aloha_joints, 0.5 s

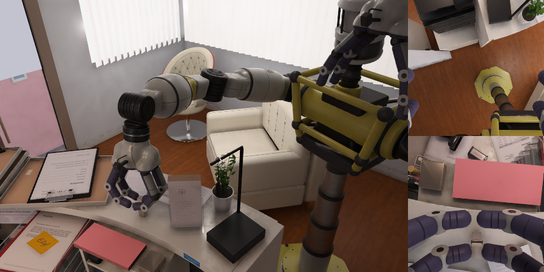R joints 106 2 -94 34 -77 87 -96, 989 -72 79, 20 16 -97, 62 -78 0, 7, tips 29 -19 208, 29 14 206, -29 21 210, -29 -20 210. L joints 157 37 -100 88 -41 116 -31, 440 288 486, 13 0 -99, 0 -100 0, 202, tips 29 117 235, 29 -117 235, -29 -117 235, -29 117 235. Torso joints 620. Camera 1199 720 835, -44 -73 -53, -85 53 -2
[2.737, 0.638, -1.747, 1.541, -0.720, 2.017, -0.539, 1.00, 0.029, 0.117, 0.235, 0.029, -0.117, 0.235, -0.029, -0.117, 0.235, -0.029, 0.117, 0.235, 1.847, 0.039, -1.641, 0.587, -1.339, 1.510, -1.682, 0.03, 0.029, -0.019, 0.208, 0.029, 0.014, 0.206, -0.029, 0.021, 0.210, -0.029, -0.020, 0.210, 0.620]

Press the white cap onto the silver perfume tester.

[2.737, 0.638, -1.747, 1.541, -0.720, 2.017, -0.539, 1.00, 0.029, 0.117, 0.235, 0.029, -0.117, 0.235, -0.029, -0.117, 0.235, -0.029, 0.117, 0.235, 1.844, 0.049, -1.642, 0.606, -1.341, 1.503, -1.672, 0.03, 0.029, -0.019, 0.208, 0.029, 0.014, 0.206, -0.029, 0.014, 0.207, -0.029, -0.012, 0.206, 0.620]
